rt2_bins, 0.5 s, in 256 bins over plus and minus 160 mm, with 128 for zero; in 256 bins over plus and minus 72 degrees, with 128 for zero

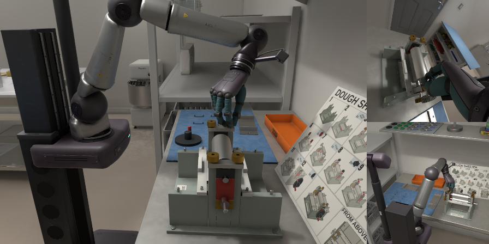R 512 -146 187, 0 -2 -100, -65 -76 2, 0, tips 28 49 118, 22 56 125, 4 57 125, -10 43 56, -22 42 51. Base. Camera 451 -843 439, -9 94 -34, 100 9 -2

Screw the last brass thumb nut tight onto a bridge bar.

0 127 128 128 128 128 128 140 121 98 134 129 144 131 129 144 132 128 127 133 128 126 134 128 128 128
